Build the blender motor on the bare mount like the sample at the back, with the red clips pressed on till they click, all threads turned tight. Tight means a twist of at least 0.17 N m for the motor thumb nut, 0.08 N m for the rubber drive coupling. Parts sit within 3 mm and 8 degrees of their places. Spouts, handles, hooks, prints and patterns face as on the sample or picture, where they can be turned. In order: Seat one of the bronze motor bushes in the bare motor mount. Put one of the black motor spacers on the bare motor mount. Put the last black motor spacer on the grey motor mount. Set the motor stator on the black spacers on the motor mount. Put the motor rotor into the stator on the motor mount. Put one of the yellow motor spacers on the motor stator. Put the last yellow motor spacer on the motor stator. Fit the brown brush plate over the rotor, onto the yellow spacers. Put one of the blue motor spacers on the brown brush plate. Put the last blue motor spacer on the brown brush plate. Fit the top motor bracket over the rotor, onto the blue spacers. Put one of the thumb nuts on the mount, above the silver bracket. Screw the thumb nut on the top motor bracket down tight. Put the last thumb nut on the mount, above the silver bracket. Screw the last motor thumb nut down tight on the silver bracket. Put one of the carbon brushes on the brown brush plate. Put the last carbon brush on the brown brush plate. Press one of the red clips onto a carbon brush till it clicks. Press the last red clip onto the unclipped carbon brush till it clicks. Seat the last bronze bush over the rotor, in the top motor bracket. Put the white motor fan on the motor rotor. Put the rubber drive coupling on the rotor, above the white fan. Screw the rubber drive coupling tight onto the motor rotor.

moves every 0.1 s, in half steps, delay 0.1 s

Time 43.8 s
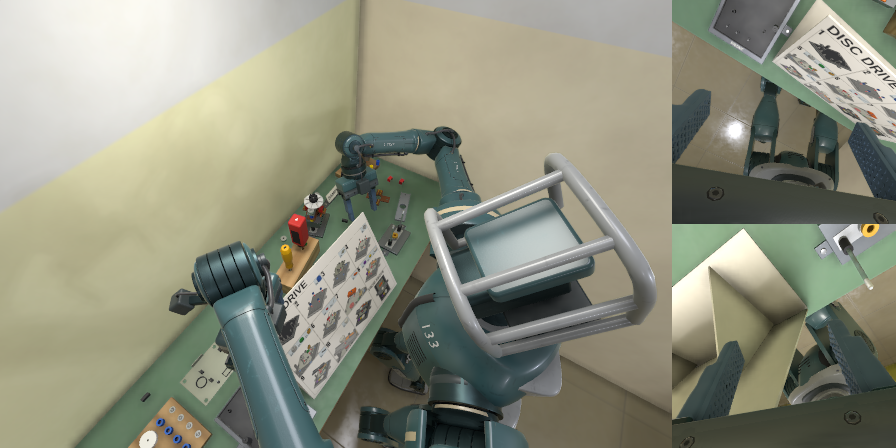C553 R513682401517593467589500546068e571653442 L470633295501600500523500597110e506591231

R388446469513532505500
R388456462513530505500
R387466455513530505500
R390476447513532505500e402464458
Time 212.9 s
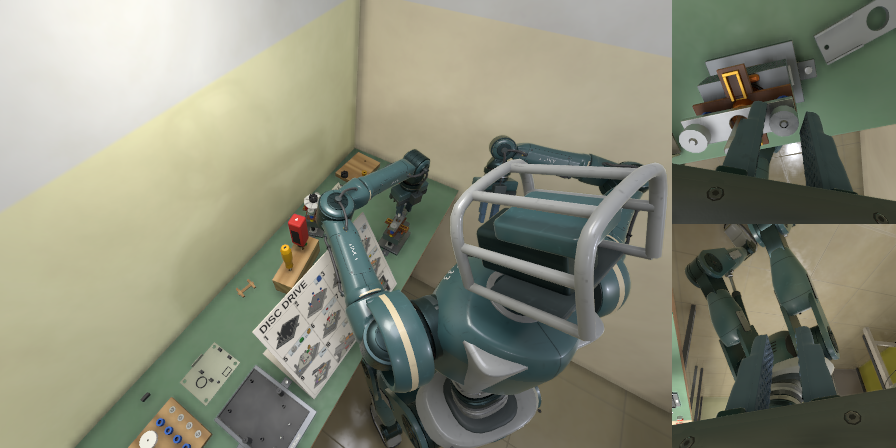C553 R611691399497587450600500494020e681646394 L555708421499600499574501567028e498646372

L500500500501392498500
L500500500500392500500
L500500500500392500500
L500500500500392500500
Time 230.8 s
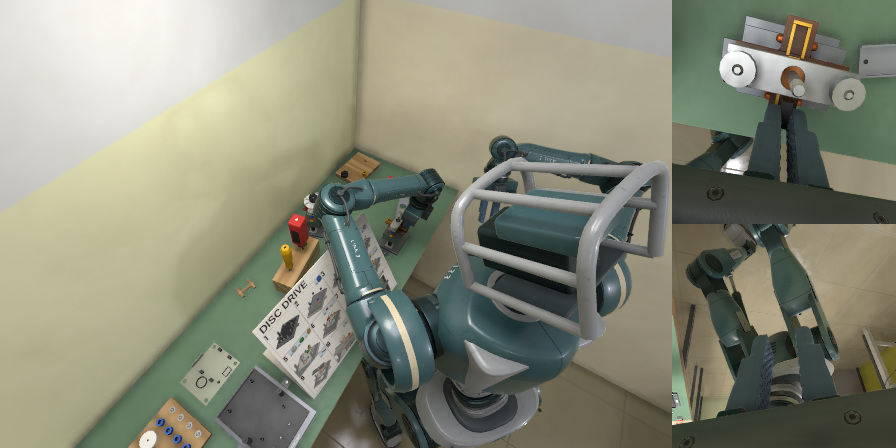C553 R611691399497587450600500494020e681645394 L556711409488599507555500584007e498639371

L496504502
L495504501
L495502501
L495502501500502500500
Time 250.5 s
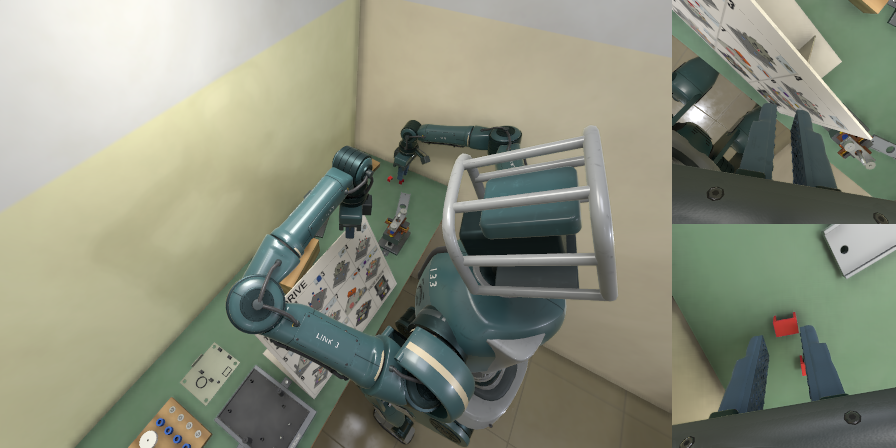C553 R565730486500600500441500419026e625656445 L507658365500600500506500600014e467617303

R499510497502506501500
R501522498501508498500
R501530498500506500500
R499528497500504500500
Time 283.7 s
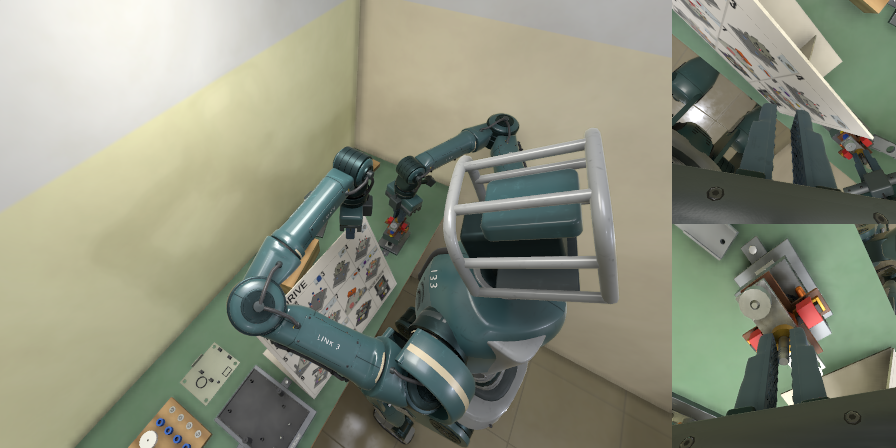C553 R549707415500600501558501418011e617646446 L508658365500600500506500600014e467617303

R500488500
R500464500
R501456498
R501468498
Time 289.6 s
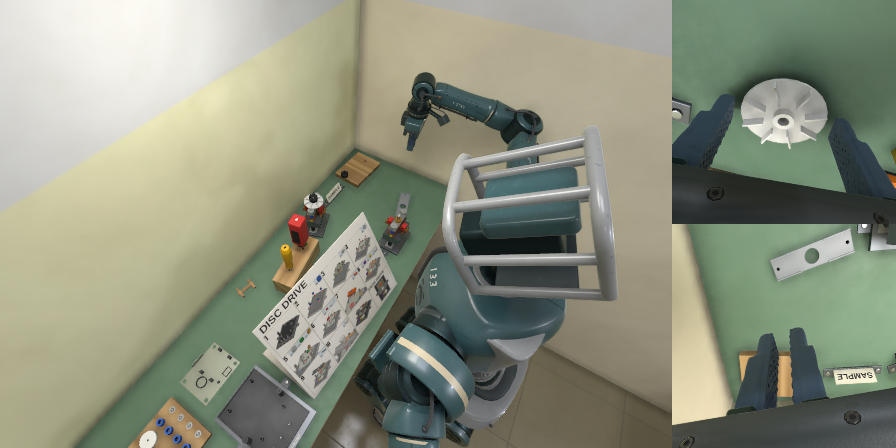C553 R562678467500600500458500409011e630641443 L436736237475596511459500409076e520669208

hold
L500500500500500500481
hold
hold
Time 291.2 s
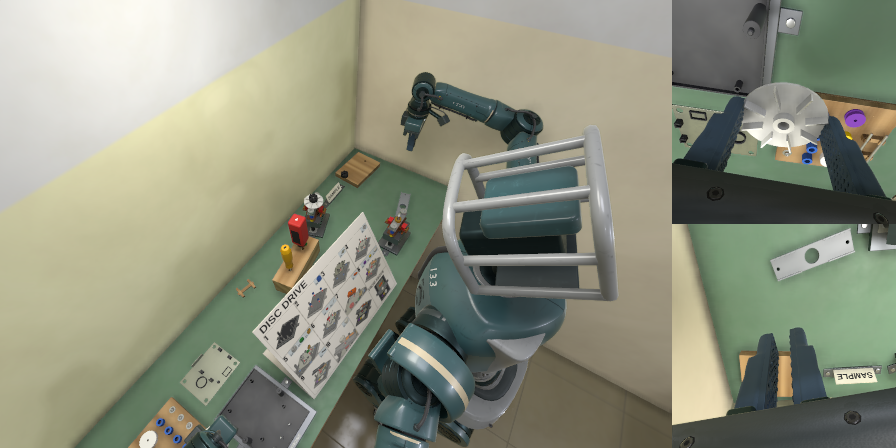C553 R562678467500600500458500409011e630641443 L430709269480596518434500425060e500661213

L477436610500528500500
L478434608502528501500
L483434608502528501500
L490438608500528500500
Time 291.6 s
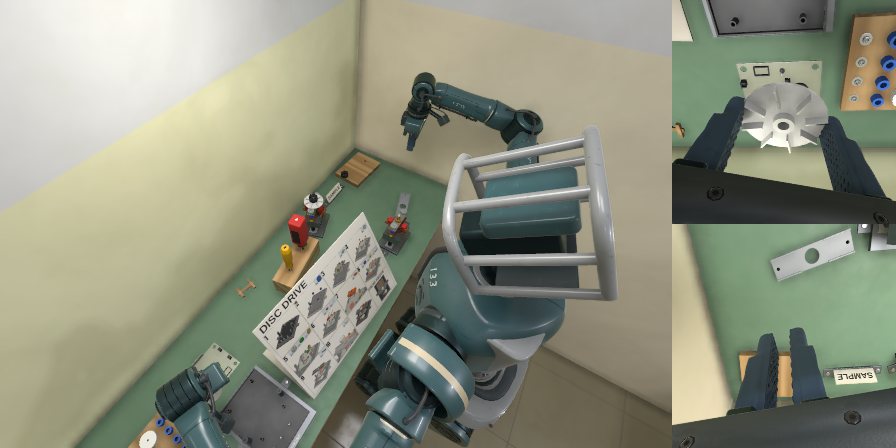C553 R562678467500600500458500409011e630641443 L425695293484596522420500441060e482654224

L509442607500530500500
L529444605500530500500
L543446604502528501500e459460557
L552450605502528501500e462456561
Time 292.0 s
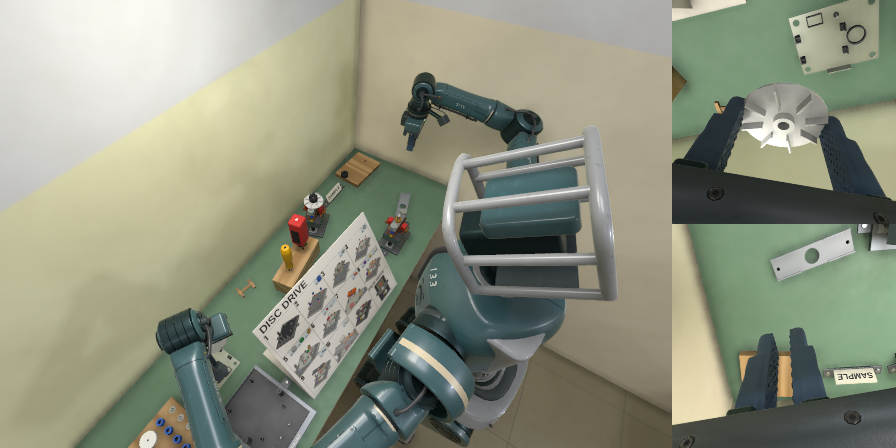C553 R562678467500600500458500409011e630641443 L431682316490596525408500460060e470646238

L559454604500528500500
L566464601501530498500
L571472600503530499500
L578478600500528500500
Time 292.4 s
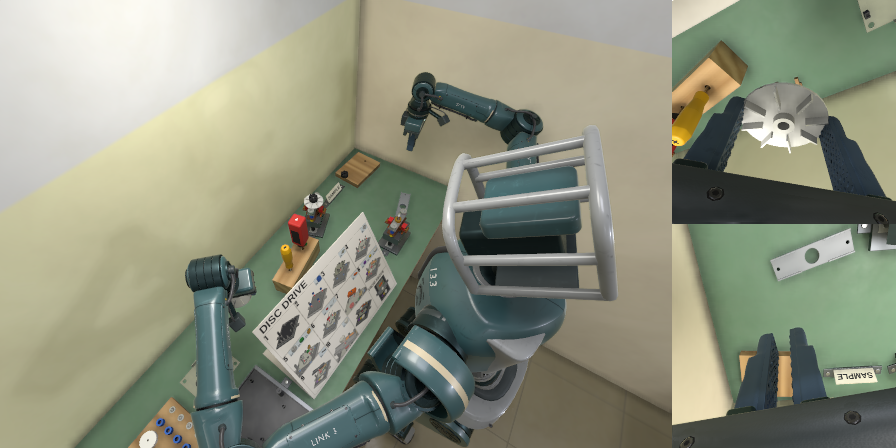C553 R562678467500600500458500409011e630641443 L445674339495596527402500481060e463638252

L582482597500528500500e479464578
L582484597500530500500e485464581
L582482597502530501500e488468591
L582482597501528498500e494472596
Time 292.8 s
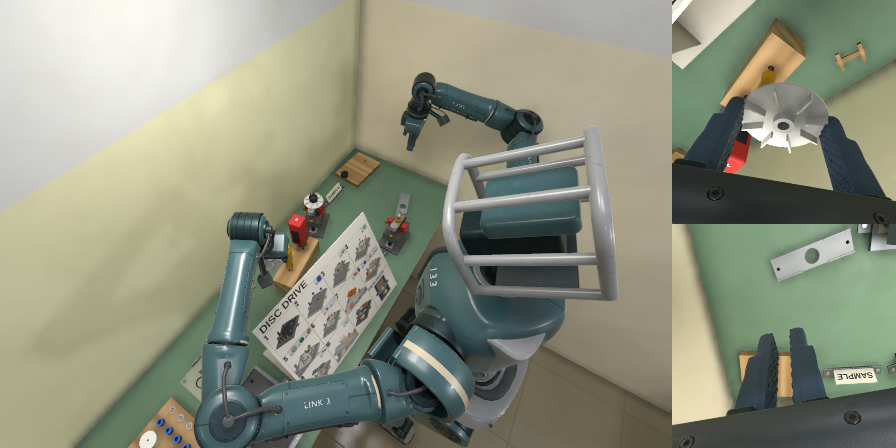C553 R562678467500600500458500409011e630641443 L463670360501596527400500503060e459631271

L582484597501528498500e501474600
L582484597500528500500e508476605
L582482597502528501500e517476605
L582482597503530499500
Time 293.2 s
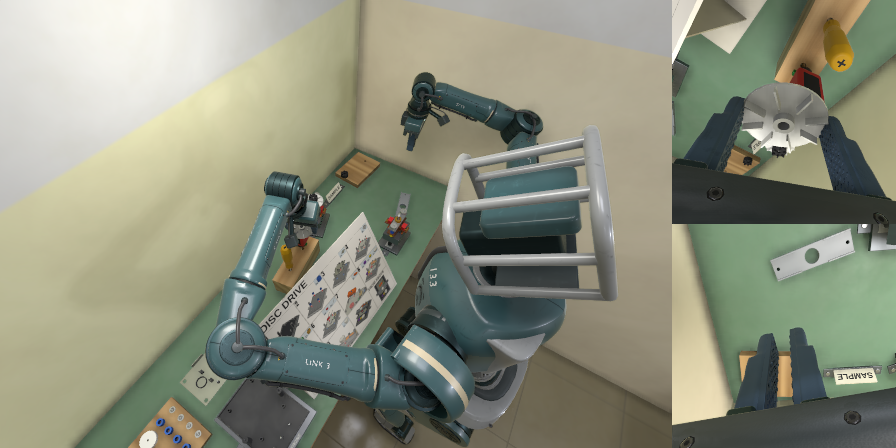C553 R562677467500600500458500409011e630641443 L481666381507596525403500524060e461625294

L582482597503530499500
L582484597500528500500
L582492590500528500500
L586504579500530500500
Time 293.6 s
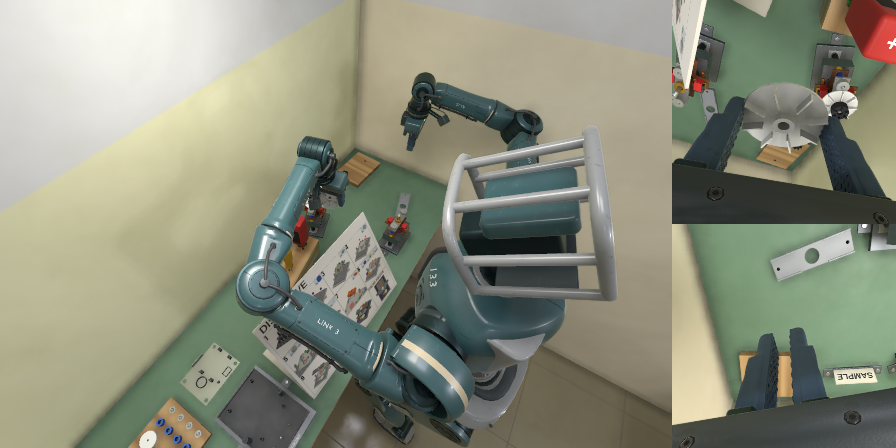C553 R562678468500600500458500409011e630641443 L500663402513596523411501545060e470623318

L592526557503528499500
L597548536503528499500
L599564521502528501500
L602572516500528500500e531524546
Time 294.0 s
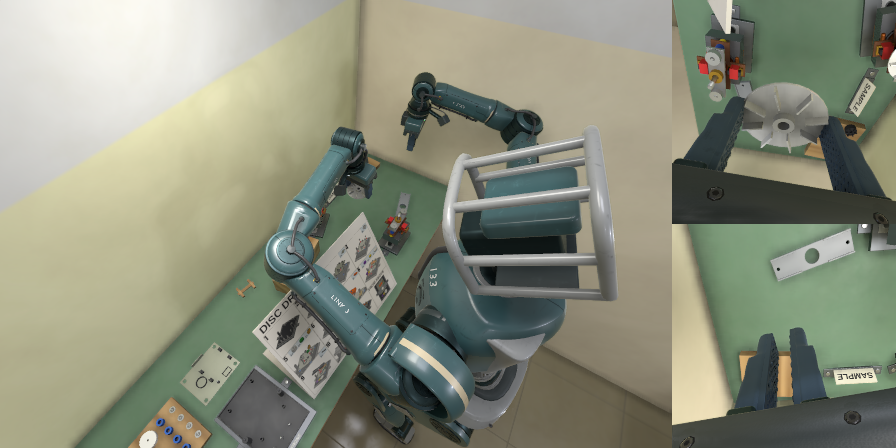C553 R562678467500600500458500409011e630641443 L521673411517596521423500563060e479627332

L604576513500530500500
L601576511500530500500
L592572510501526498500
L578566509501522498500
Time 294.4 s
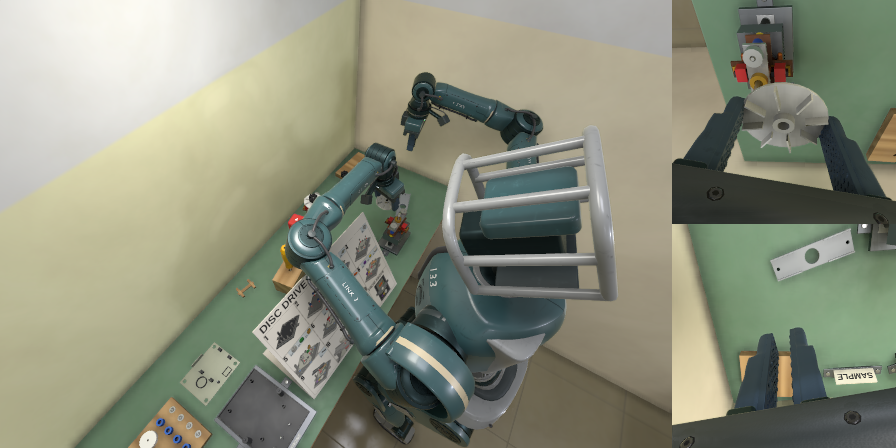C553 R562678468500600500458500409011e630641443 L543689413522596516438501579060e487634343

L553550505500514500500
L526532504500506500500
L509516501
hold
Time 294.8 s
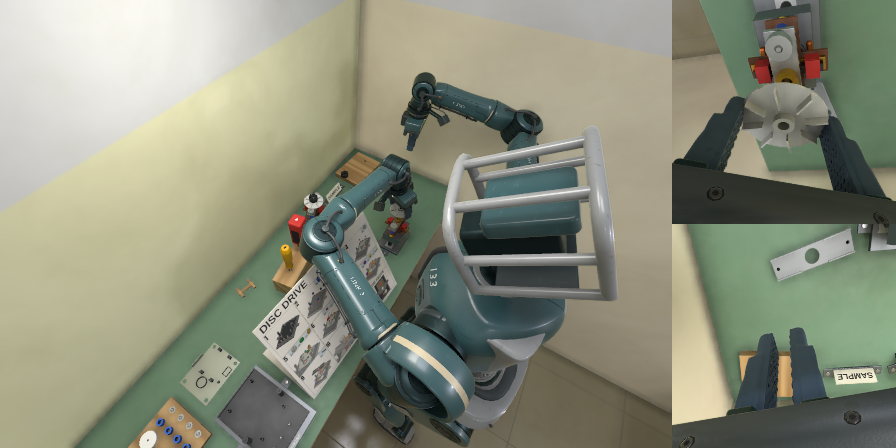C553 R562678467500600500458500409011e630641443 L550697414523596515444501583060e491639347

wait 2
L497500501
L497502501501500498500
L497504501
L498506499
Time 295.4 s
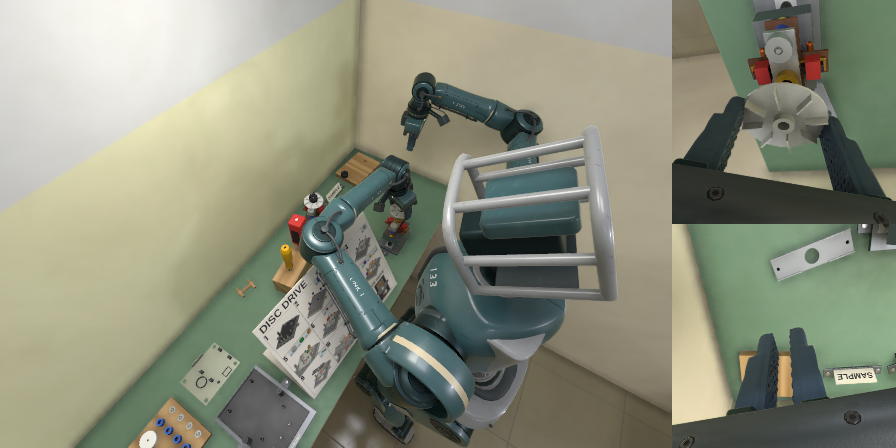C553 R562678467500600500458500409011e630641443 L550697414524596515444501583060e490639346

L500508500
L500510500
L500516500
L500522500
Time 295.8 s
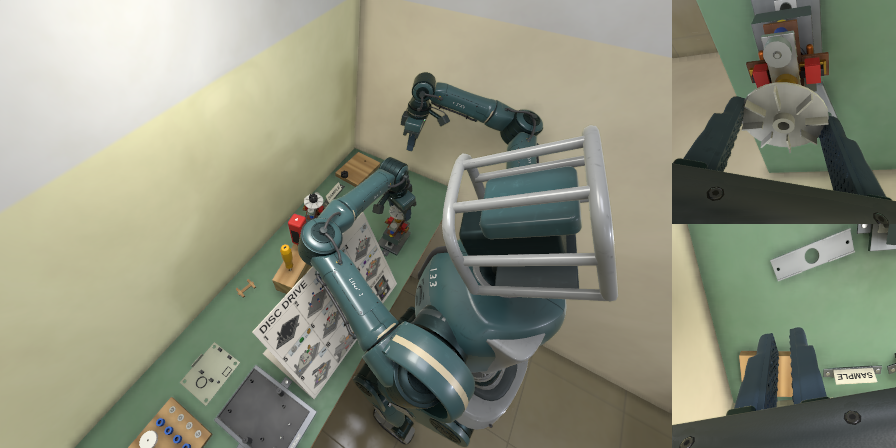C553 R562678467500600500458500409011e630641443 L550699414524596515444501583060e490640347

L500528500
L500528500
L500520500
L498510499
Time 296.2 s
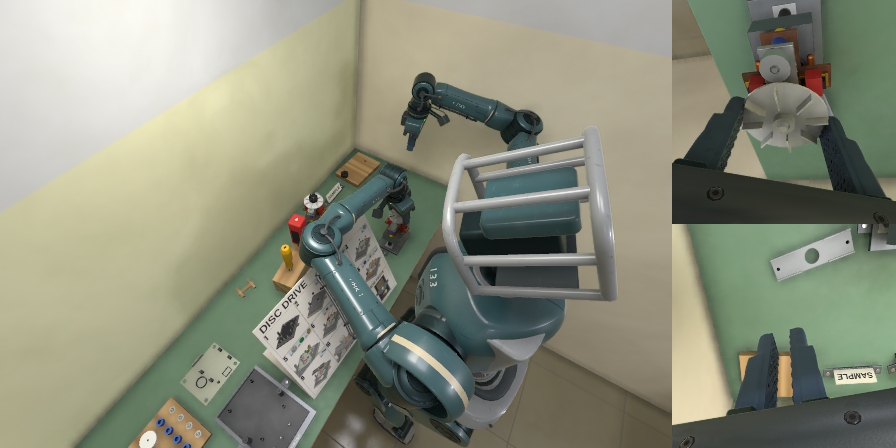C553 R562678468500600500458500409011e630641443 L550705414524596515444501583060e490643347

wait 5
L500500500
hold
hold
L500500500500500500512
hold
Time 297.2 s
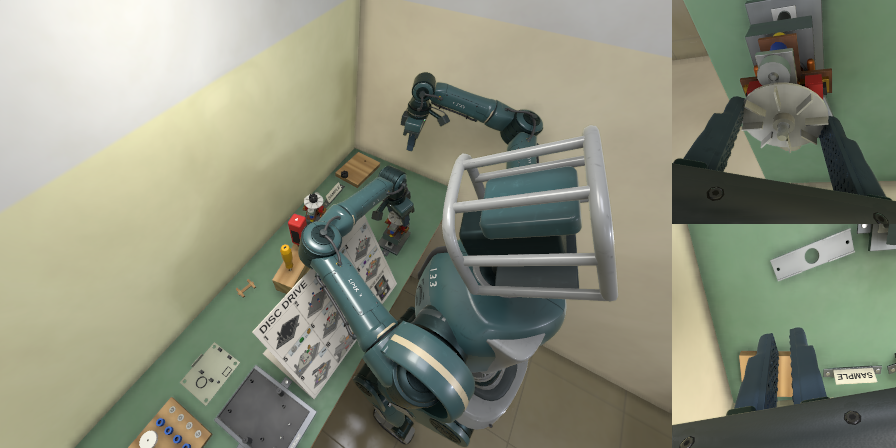C553 R562678467500600500458500409011e630641443 L550706414524596515444501583060e490643347

hold
hold
L500496500
L500488500
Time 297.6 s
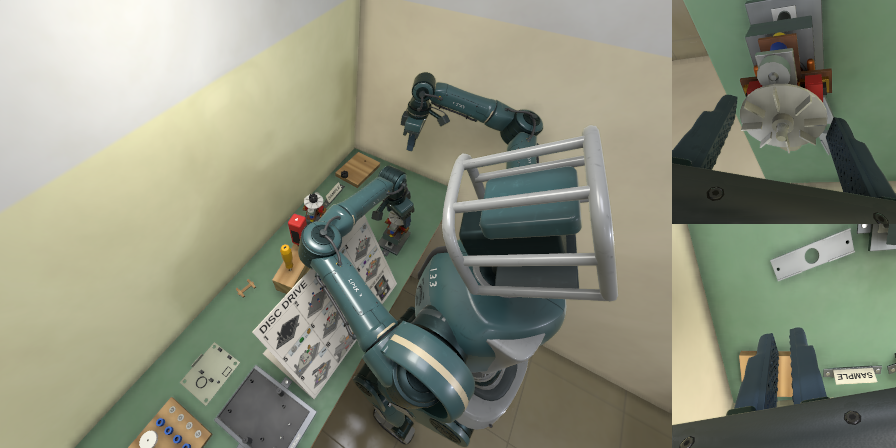C553 R562678467500600500458500409011e630641443 L550706414524596515444501583072e490643347

L500476500
L500464500
L500464500
L501472498
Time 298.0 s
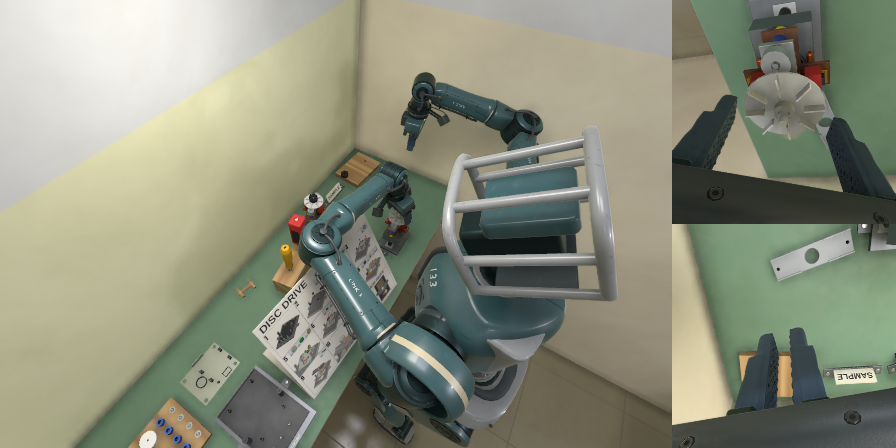C553 R562678467500600500458500409011e630641443 L550700414524596515444501583072e490640346

L500484500
hold
hold
hold
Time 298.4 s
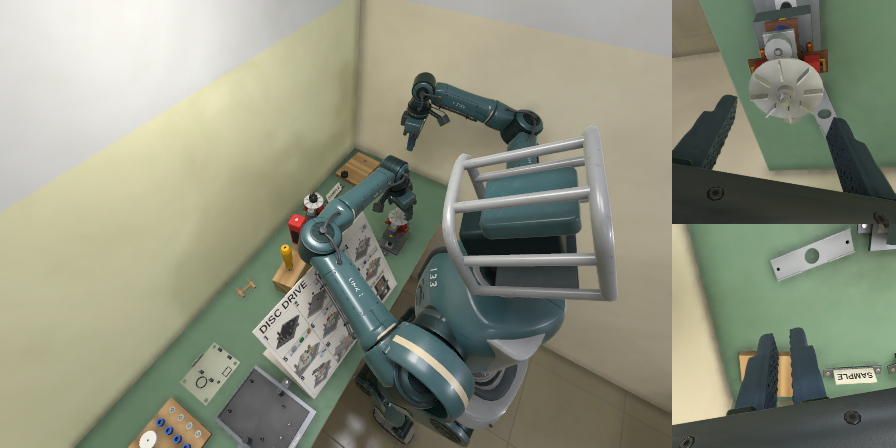C553 R562678467500600500458500409011e630641443 L550697413524596515444501583072e490639346

hold
R488508505502500504526 L499488497
R472520512503500506500 L496476491
R452536523505500512500 L486462476
R432550529509500517500e473504507 L475450460
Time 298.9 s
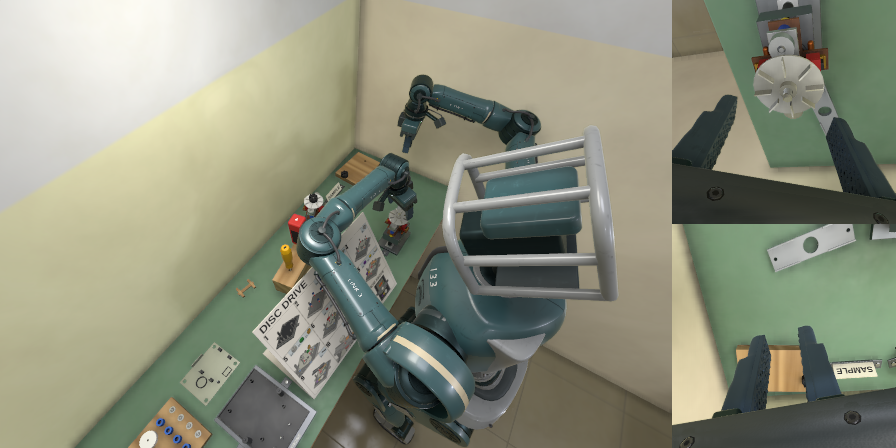C553 R556682470495600502458500409033e628642444 L549692411524596515444501583072e488636344

R421558532509500519500 L465444442
R416560536509500519500 L459446427
R415562538510500522500 L455448422
R413562537510500522500 L453448421e450470427
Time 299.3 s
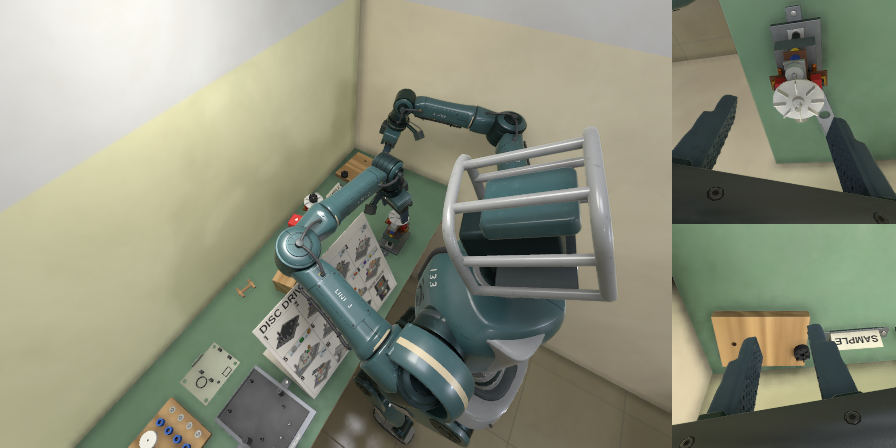C553 R538695478481598509458500409037e619645446 L540680396524596516444500583072e477630331

R416562536510500522500 L455448422e456472425
R414562535510500522500 L456446421e458478422
R415562538510500522500 L455448422e462484419
R416560536510500522500 L455448422500502500500e467488418
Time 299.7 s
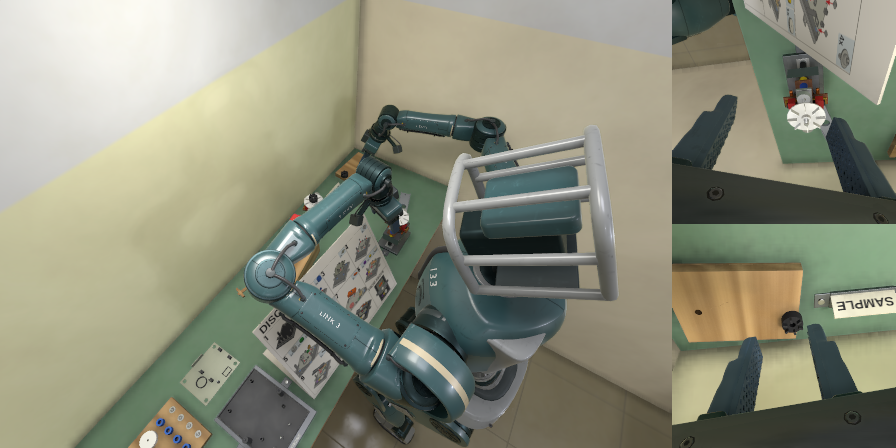C553 R520708486466593516458500409037e607651447 L530668380524596516444500583072e468625314

R425560532509500519500 L455448422e473492417
R438556526509500517500 L455450422498500499500e477494417
R459546518507500511500 L461460433
R479530508503500506500 L468476444
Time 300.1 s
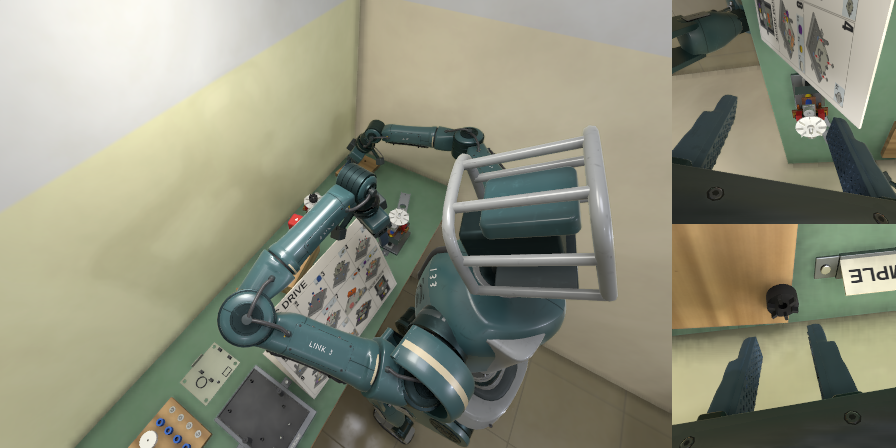C553 R507720492456587521459501409037e597659446 L520658364524596516444500583072e462623297

R492514505 L479492464
L490504482
R500500500
hold
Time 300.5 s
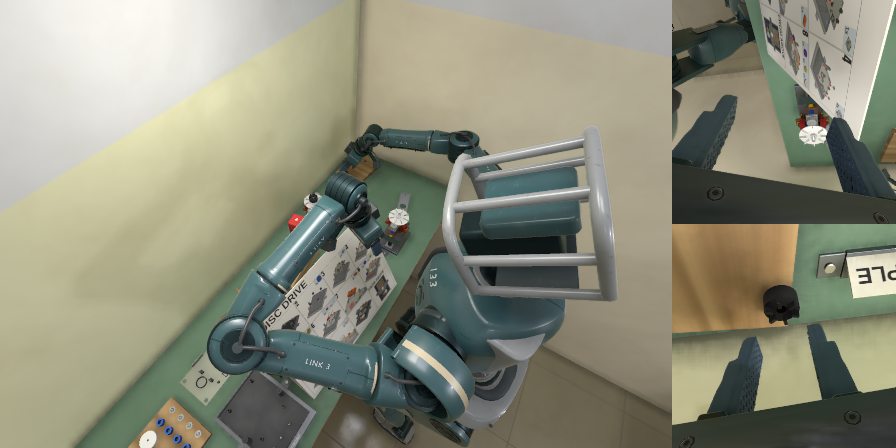C553 R506722493455587521459501409037e596660445 L517658358524596516444500583072e461625291

hold
L500502500
hold
R498504499 L500500500
R499512497
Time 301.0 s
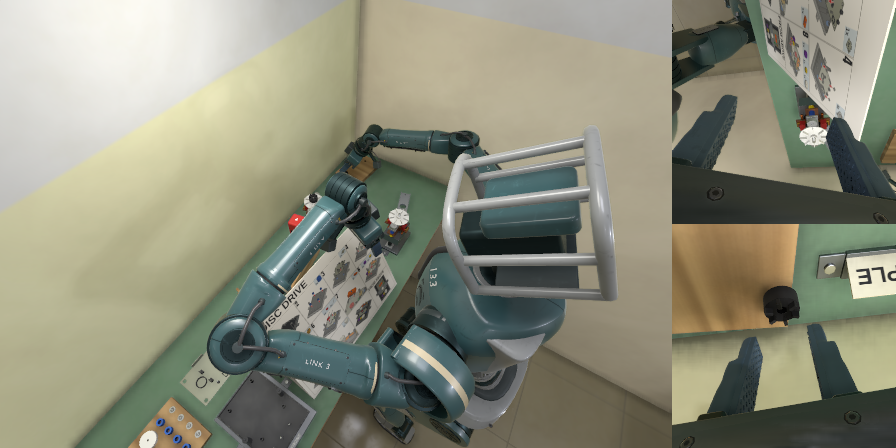C553 R506722493455587521459501409037e595660445 L517658358524596516444501583072e461625292

R499526497
R499536497
R498534499
R500524500
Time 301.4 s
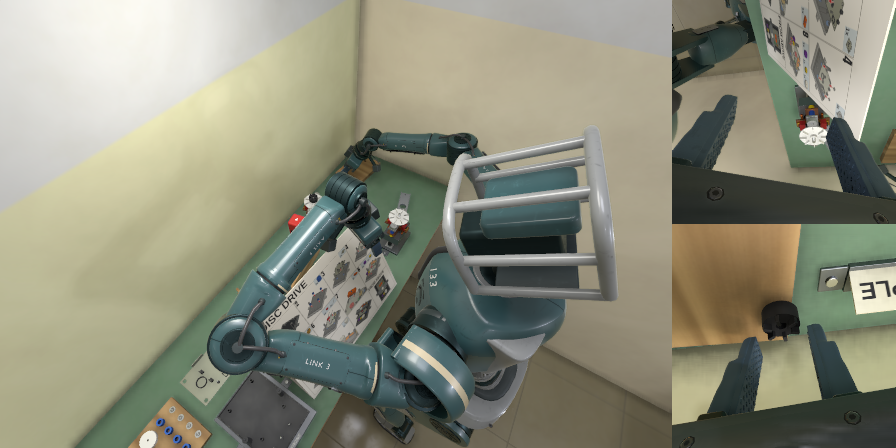C553 R506728492455587521459501409037e594663445 L517658359524596516444501583072e461625292

R500514500
hold
hold
hold
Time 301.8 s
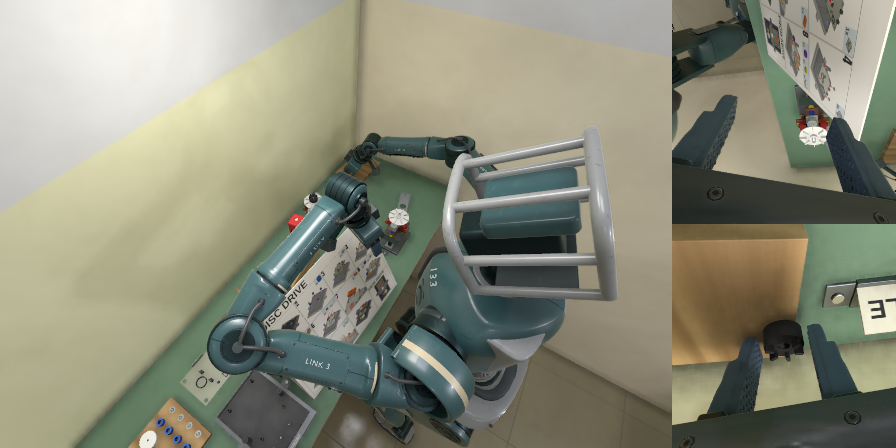C553 R506731492455587521459501409037e594664445 L517658359524596516444501583072e461625292

R500498500500500500463
hold
R500500500
hold
hold
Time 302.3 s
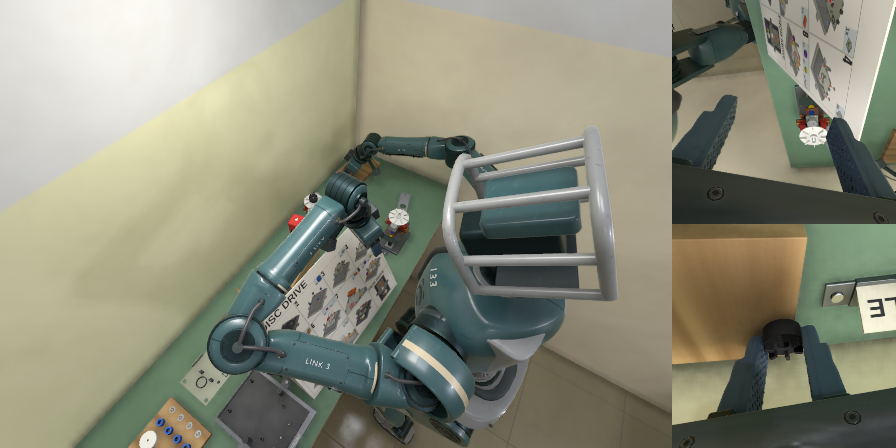C553 R506731492455587521459501409028e594664445 L517658358524596516444501583072e461625292

hold
R501496498
R503486495500498500500
R512470479502490501500
R525456457500476500500
R541450431500462500500
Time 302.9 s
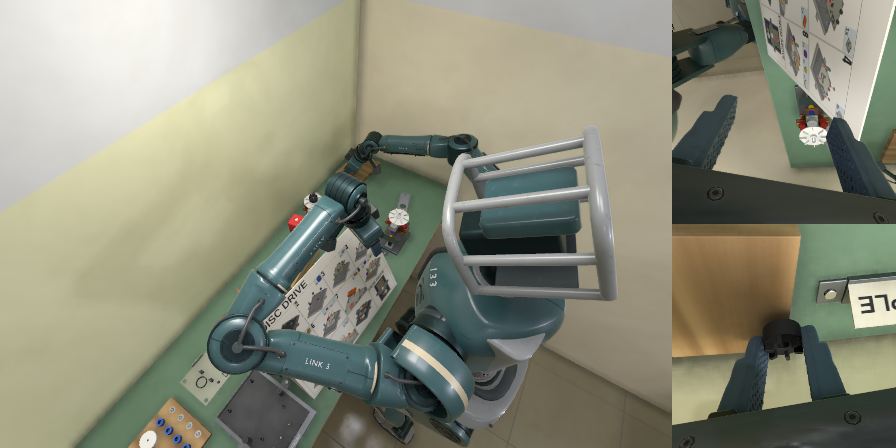C553 R508726489454586519464502407028e601661446 L517658359524596516444501583072e461625292

R553450410500450500500
R561452397498444499500
R563452393498442499500
R563454393498442499500
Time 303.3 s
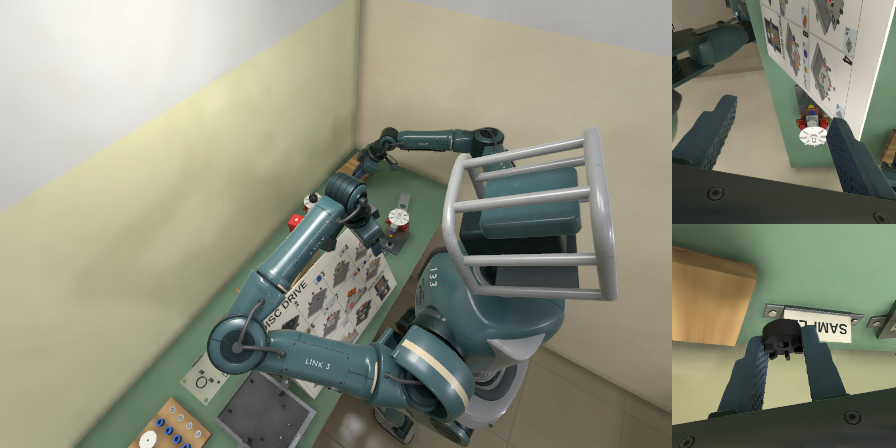C553 R519715469450587502500502400028e620657446 L517658359524596516444501583072e461625292

R566454392498442499500e567482488
R566454392498442499500e562482485
R567454393498442499500e553488485
R567454393498442499500e549492485
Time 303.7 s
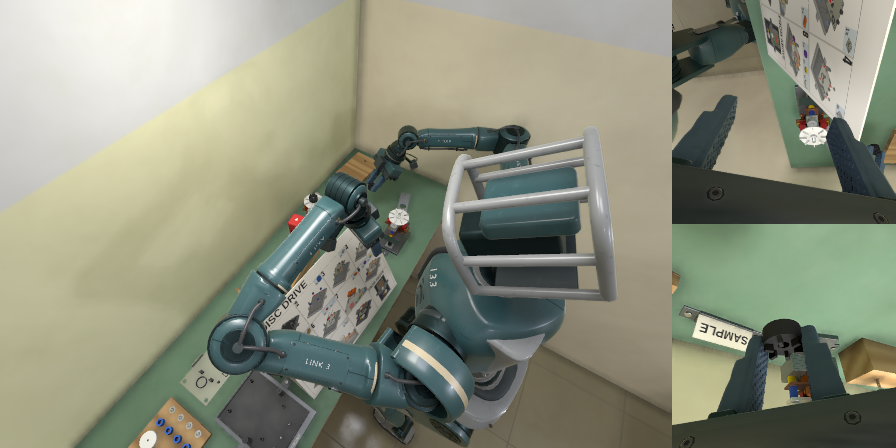C553 R533705446454587481541502409028e633654443 L517658359524596516444501583072e461625292

R567454393498442499500e541492485
R563460400498444499500e531494486
R557472415498452499500e525496489
R541488438498464499500e516498493
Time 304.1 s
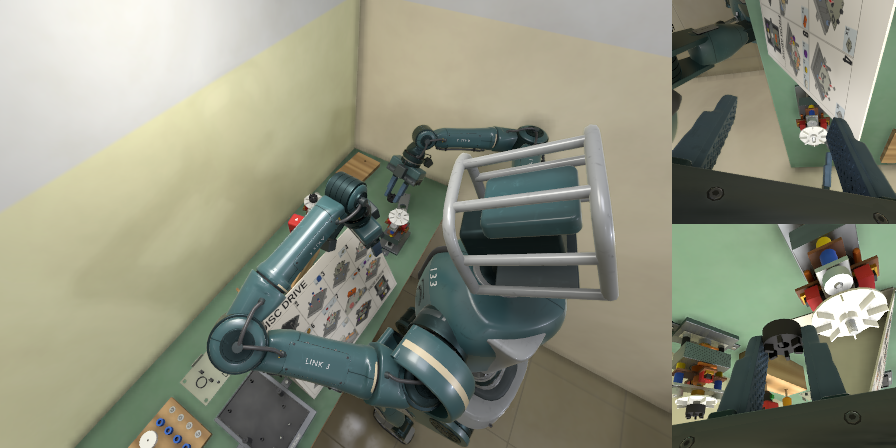C553 R547697424466587464574501433028e641652440 L517658358524596516444501583072e461625292

R523500465498480499500
R509506484498492499500
R503506495
hold
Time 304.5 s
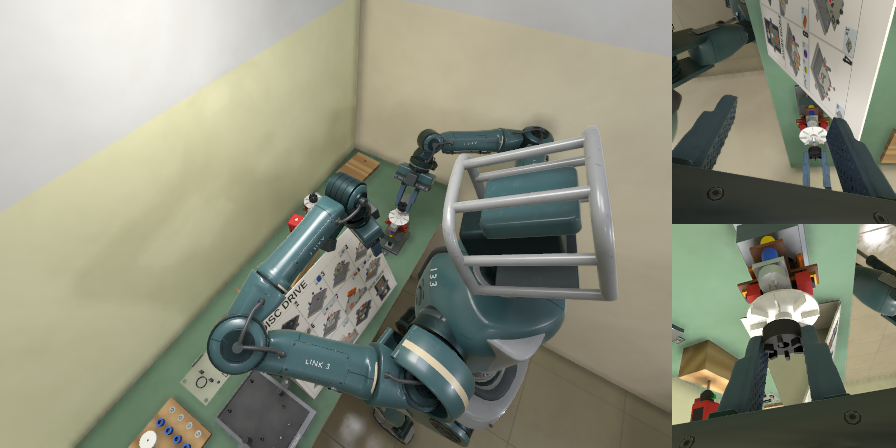C553 R551696417471587459582500443028e642652439 L517658359524596516444501583072e461625292

hold
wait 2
R498502499
R496504495
R495504492
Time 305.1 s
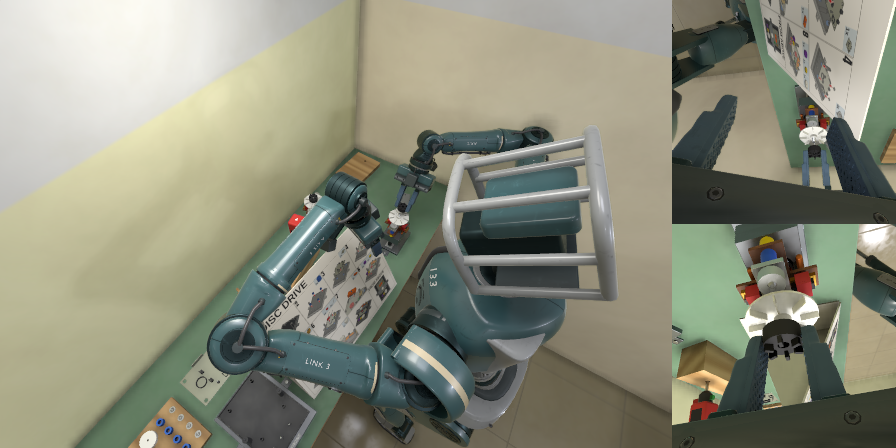C553 R551697417471587459582500443028e642653439 L517658359524596516444501583072e461625292

R495506492
R495506492
R495506492
R495506492
